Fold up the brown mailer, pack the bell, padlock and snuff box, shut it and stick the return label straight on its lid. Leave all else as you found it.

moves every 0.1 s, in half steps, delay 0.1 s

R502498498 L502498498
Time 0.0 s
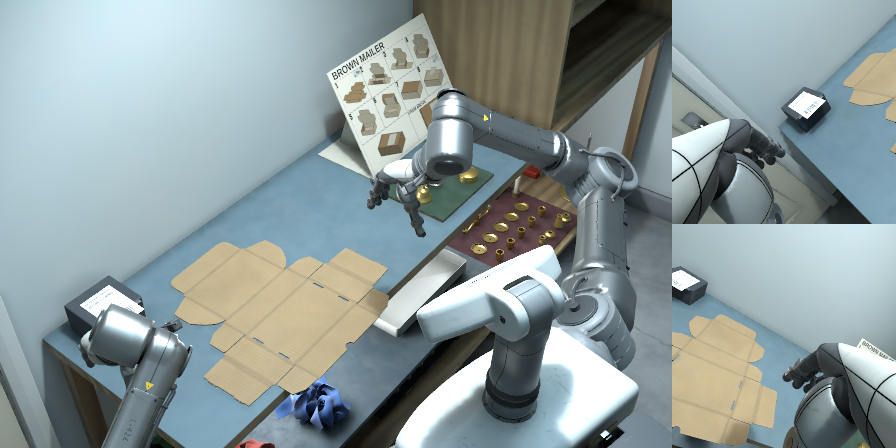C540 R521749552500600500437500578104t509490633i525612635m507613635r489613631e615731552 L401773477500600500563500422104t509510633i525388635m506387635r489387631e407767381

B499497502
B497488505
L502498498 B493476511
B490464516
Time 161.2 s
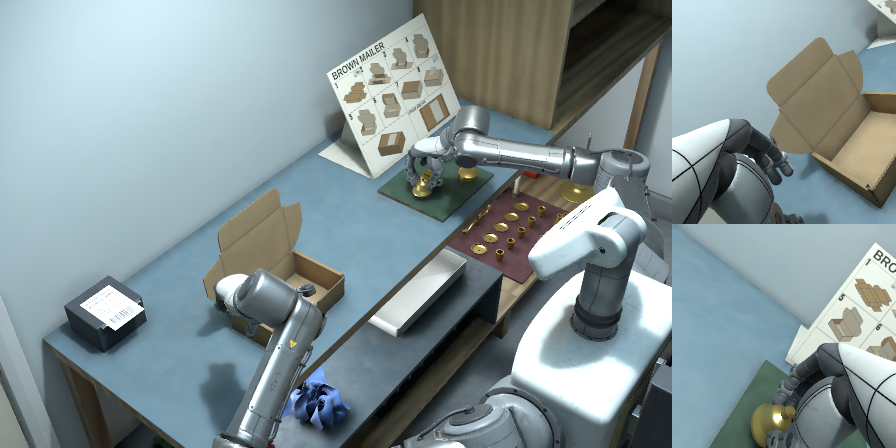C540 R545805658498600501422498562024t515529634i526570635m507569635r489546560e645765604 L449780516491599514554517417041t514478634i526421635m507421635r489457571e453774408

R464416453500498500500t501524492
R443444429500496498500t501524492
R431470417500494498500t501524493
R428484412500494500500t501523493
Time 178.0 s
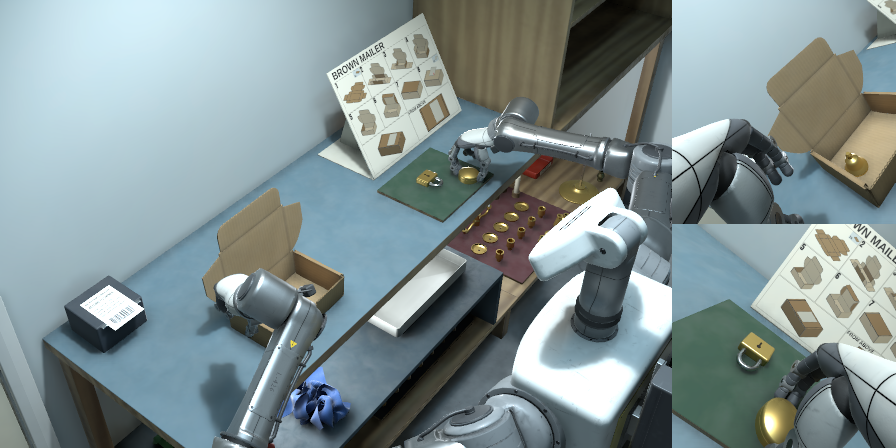C540 R576815676499600502422498563045t513518634i526579635m507580635r489544569e660760599 L449780516491599514554517417041t514478634i526421635m507421635r489457571e453774408

R501482496t502527494i498486497m499486496r500500497
Rt502526494r500500497
Rt502526494r500500497
Rt502527494r500501497
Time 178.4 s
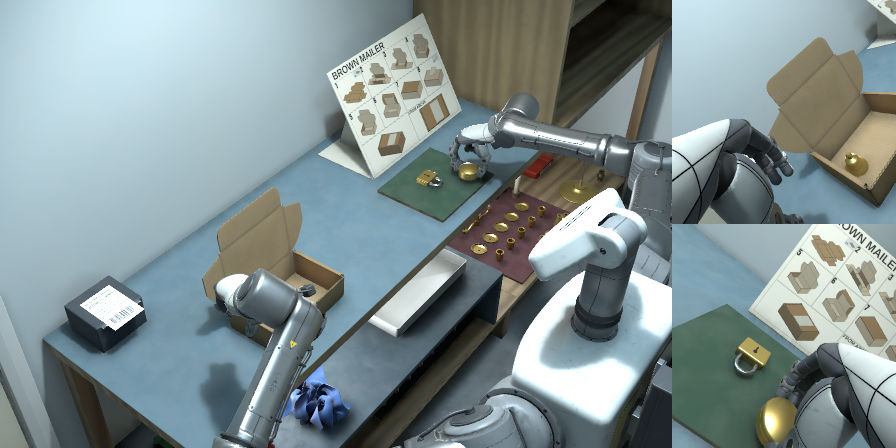C540 R576813676499600502422498563044t513519634i525578635m506580635r489544565e661759599 L449780516491599514554517417041t514478634i526421635m507421635r489457571e453774408

Rt502527494r500501497
R501492496t502527494r500501497
R502458498t501527494
R500418498t501527494r500501498
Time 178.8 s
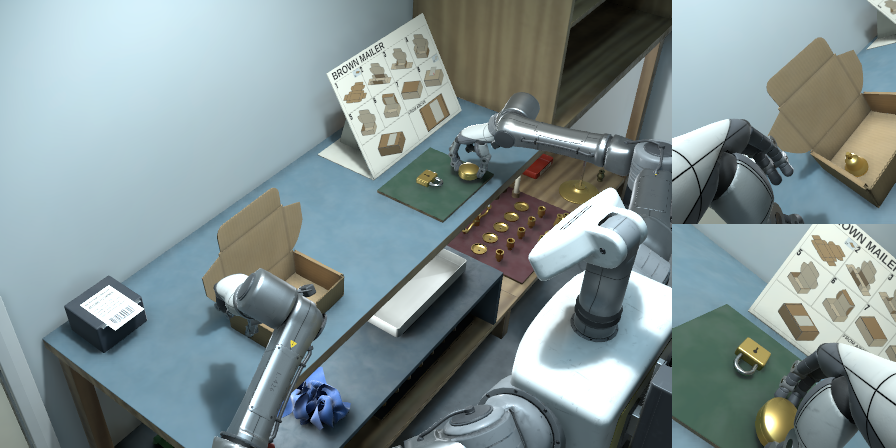C540 R576810676499600501422498563044t513519634i525578635m506580635r489545562e661758599 L449780516491599514554517417041t514478634i526421635m507421635r489457571e453774408

R485406483t501527494
R464424463500498500500t501527494r500502499
R443454443498496500500t501527494
R431478431498496500500t501527494
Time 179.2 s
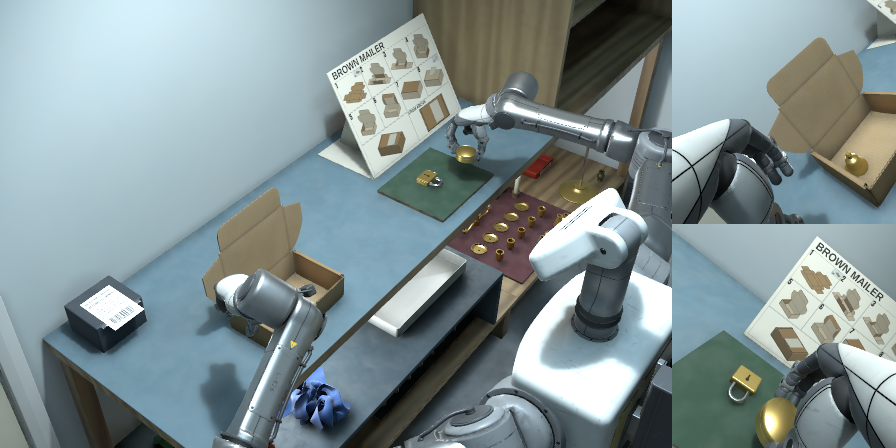C540 R569795670499600501421498562044t513519634i525578635m506580635r489547560e660752600 L449780516490599514554517418041t514478634i526421635m507421635r489457571e453774408

R426490424500496500500t501527494
R426492424500494502500t501527494
R424490422500494502500t501527494
R424492424500496500500t501527494
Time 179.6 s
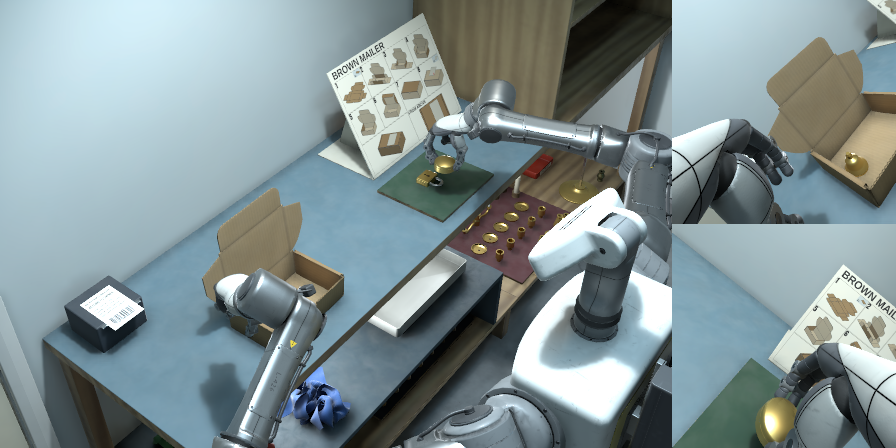C540 R553794654498600501419498559044t513519634i525578635m506580635r489547560e655755602 L449780516490599514554517417041t514478634i526421635m507421635r489457571e453774409

R424492424500496500500t500527494
R424492424500494502500t500527494
R426492422500494502500t500527494
R426492422498494500500t500527494e437520513
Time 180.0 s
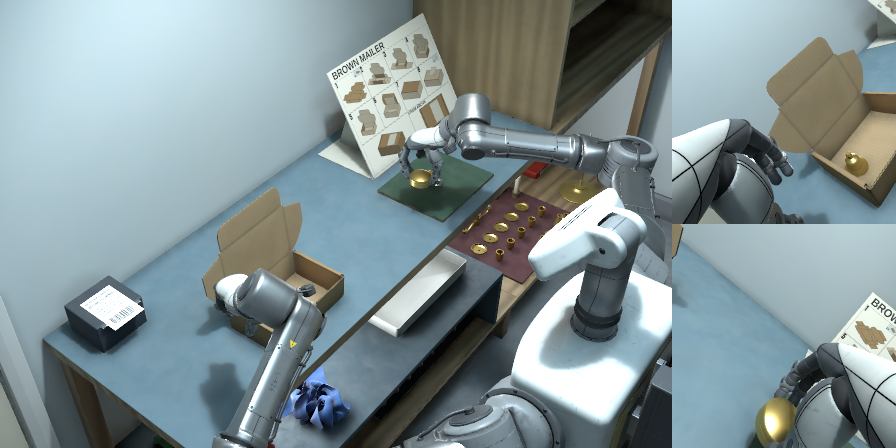C540 R537793639498600502417497556044t513519634i525578635m506580635r489547560e645761605 L448780516490599514554517417041t514478634i526421635m507421635r489457571e453774409

R426492424498494500500t500527494e431518512
R424490424t500527494
R424492424500496500500t500527494
R426492424500494500500t500527494
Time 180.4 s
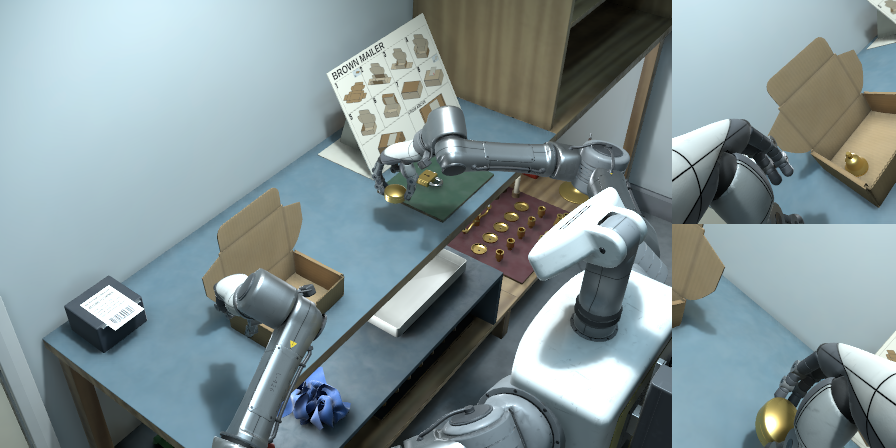C540 R521791623498600501416498554044t513519634i526578635m506580635r489547560e630765607 L448780516490599514554517418041t514478634i526421635m507421635r489457571e453773408

R426492424500494500500t500527494
R426492424500494502500t500527494
R426494422t499527494
R426494422500496500500t499527494
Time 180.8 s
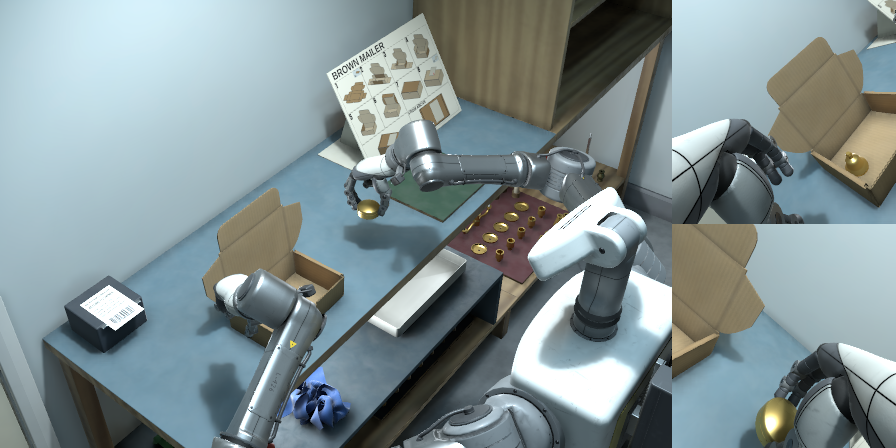C540 R506791608498600500414498551044t513519634i526578635m506580635r489547560e613768606 L448780516490599514554517418041t514478634i526421635m507421635r489457571e453773408

R428498422502494500500t499527494
R431506421502494500500t499527494
R433510419500494500500t499527494
R435510420500494502500t499527494e421508476
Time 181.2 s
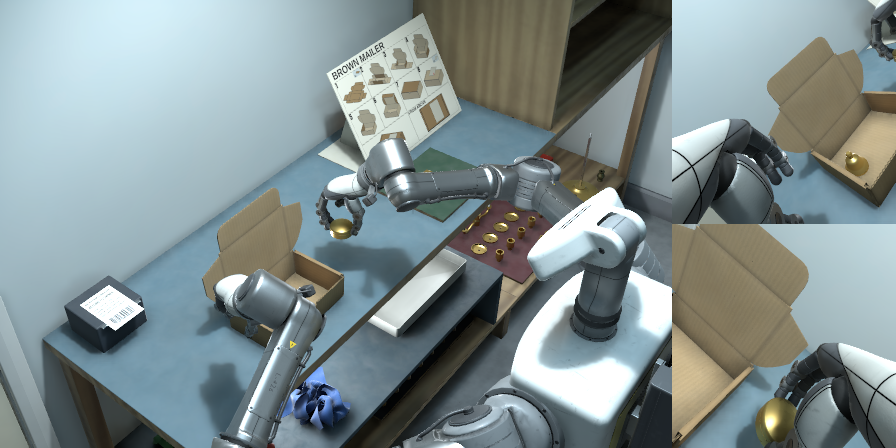C540 R490792592499600501412498547044t513519634i526578635m506580635r489547560e595771603 L448780516491599514554517418041t514478634i526421635m507421635r489457571e453773408

R435510418500494502500t499527494
R437514422500494502500t499527494
R448538436t499527494
R463566459500498500500t498527494
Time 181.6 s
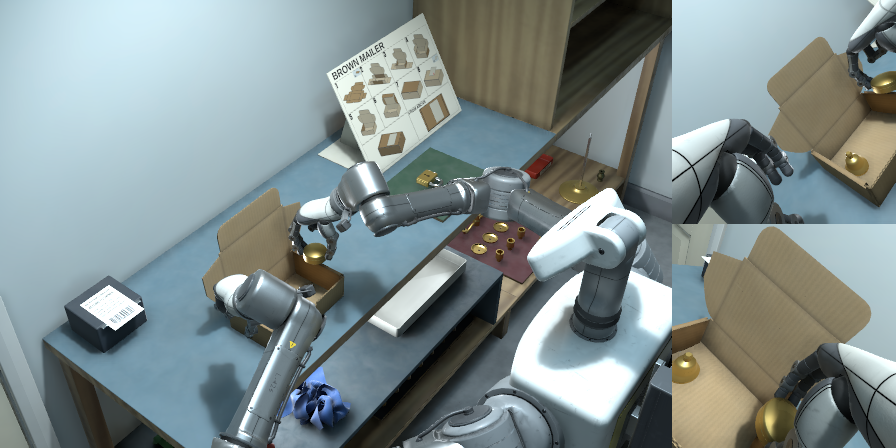C540 R478795577498600501410498544044t513519634i526578635m506580635r489547560e583773598 L448780516491599514554517418041t514478634i526421635m507421635r489457571e453773408

R481590480t498527494
R494596497500498502500t498527494
R502576502t498527494m501487497
R504546503t498522495i499490498m501489497
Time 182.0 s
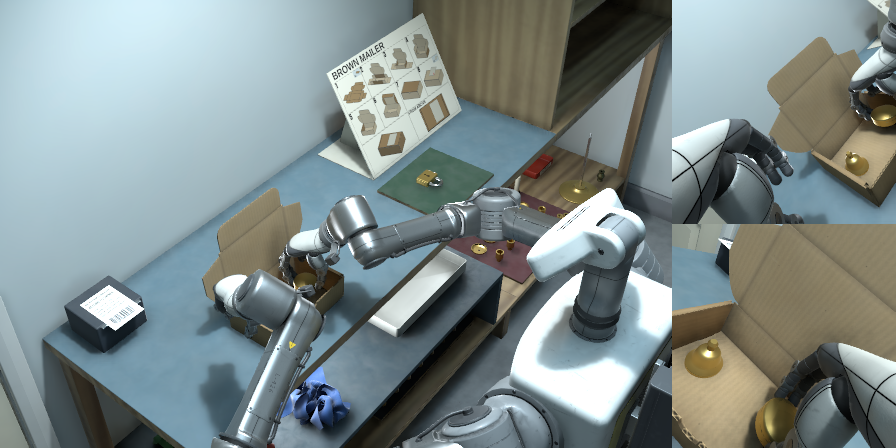C540 R474814574499600500410498543044t513519634i526578635m506580635r489547560e580784592 L448780516491599514554517418041t514478634i526421635m507421635r489457571e453774408

R504520501t499508499i500496499m500496499
Rt500499500i499500500m499500500
Ri499501500m499501500
hold
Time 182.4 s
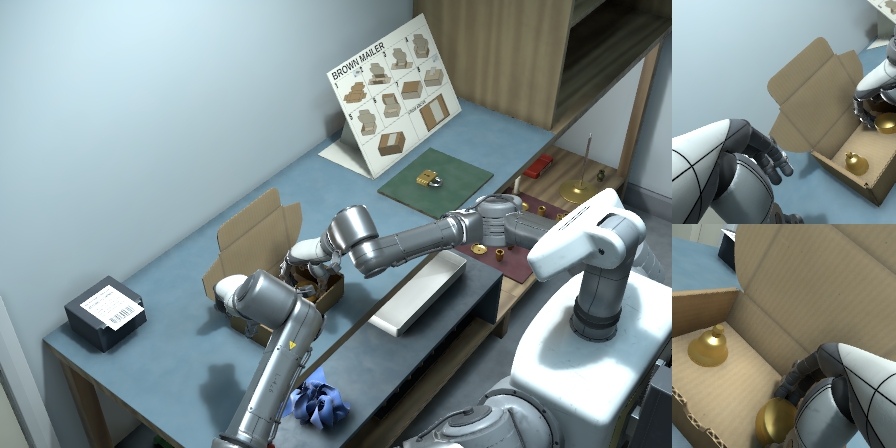C540 R474817574498600501410498543047t513516634i526579635m506581635r489547560e581786592 L448780516491599514554517418041t514478634i526421635m507421635r489457571e453774408

Rt500500499i500501500m500501500
Rt500498500i500503500m500503500
Rt499495500i500508500m500507500r500499503
Rt499492500i500511500m501509500r500499505
Rt499496500i500508500r500499506
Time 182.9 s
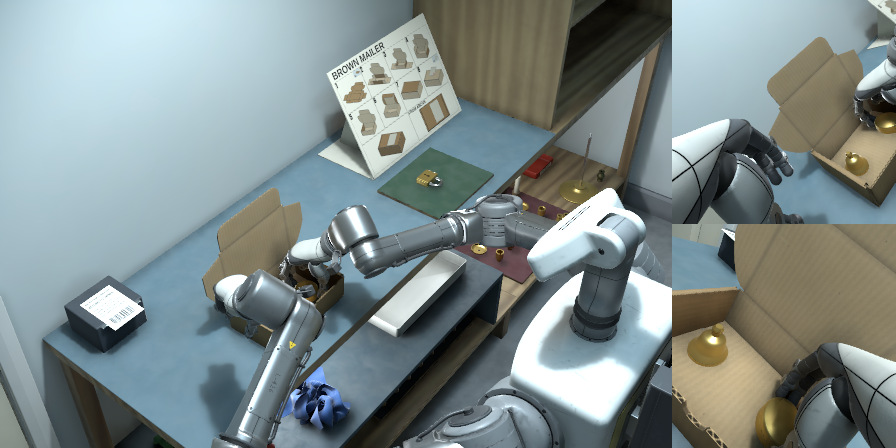C540 R474817574498600501410498543053t513514634i525583635m506585636r489547561e581786592 L448780516491599514554517418041t514478634i526421635m507421635r489457571e453774408

Rr500499506
Rr500499505
Rr500498504
hold
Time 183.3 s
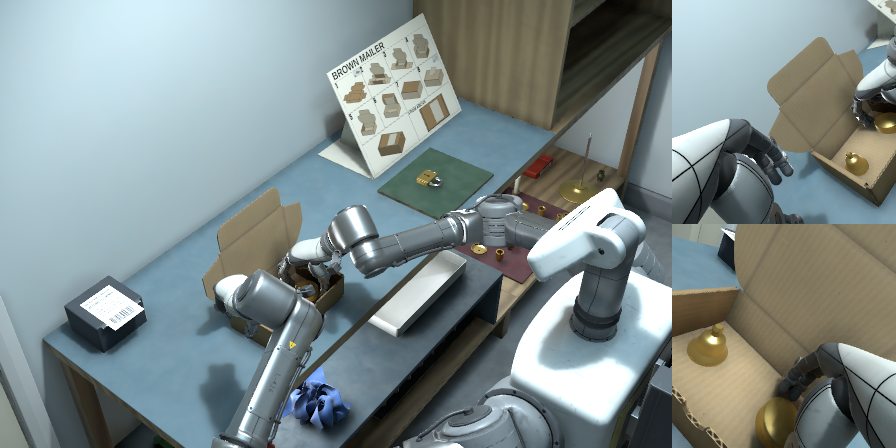C540 R474817574498600500410498543065t512510634i525591635m507591635r489545569e581786592 L448780516491599514554517418041t514478634i526421635m507421635r489457571e453774408

Rr500499502
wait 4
R504500503
hold
hold
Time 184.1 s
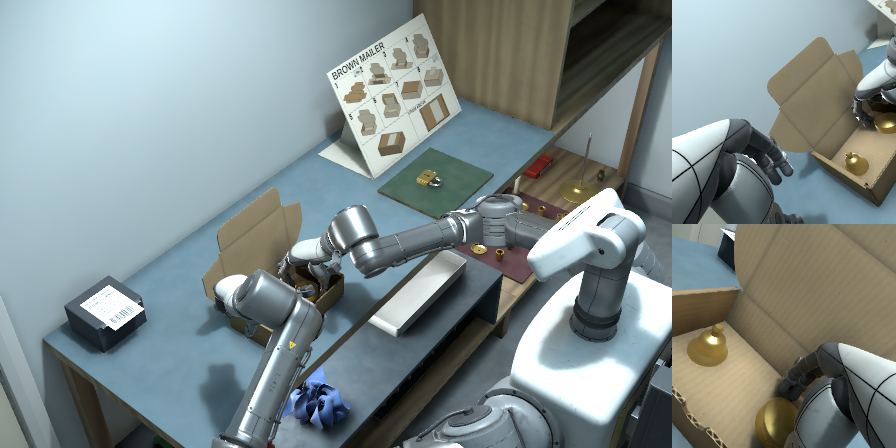C540 R474817574498600501410498543065t512510634i525591635m507591635r489543572e581786592 L448780516491599514554517418041t514478634i526421635m507421635r489457571e453774408

hold
R504452499e490470508
R506406501500502500500e483446515
R513390508500506500500e487438518
